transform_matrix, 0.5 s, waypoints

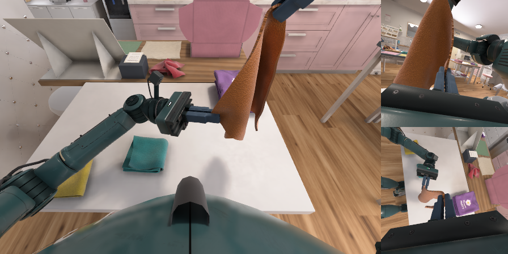R 393 -134 1221, 37 49 -79, 90 0 43, 5. L 367 -55 1028, -33 -92 20, -94 34 1, 4. Base. Head 0 49. Camera 107 0 1288, 66 0 -75, 0 -100 0
right matrix: -0.210 0.904 0.372 0.393 0.869 -0.001 0.494 -0.134 0.448 0.427 -0.786 1.221; gripper: 0.005
left matrix: 0.072 -0.941 -0.330 0.367 0.186 0.338 -0.923 -0.055 0.980 0.005 0.199 1.028; gripper: 0.004
base: 0.000 0.000 0.000
head: -0.002 0.852

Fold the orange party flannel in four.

right matrix: -0.211 0.904 0.372 0.392 0.869 -0.001 0.495 -0.134 0.448 0.428 -0.785 1.222; gripper: 0.006
left matrix: 0.067 -0.941 -0.331 0.367 0.178 0.338 -0.924 -0.055 0.982 0.003 0.191 1.028; gripper: 0.006
base: 0.000 -0.001 0.000
